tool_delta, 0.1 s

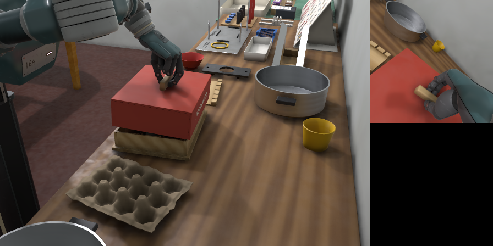R -50 411 938, -6 100 -6, 97 4 -22, 11, tips 15 35 124, 24 60 125, 6 60 125, -10 43 56, -22 42 51. Base. Camera 566, 0 50 86, 100 0 0

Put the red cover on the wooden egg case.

R496497502500500500489t502519493i498490497m499491495r500500500l500500500 B500500500
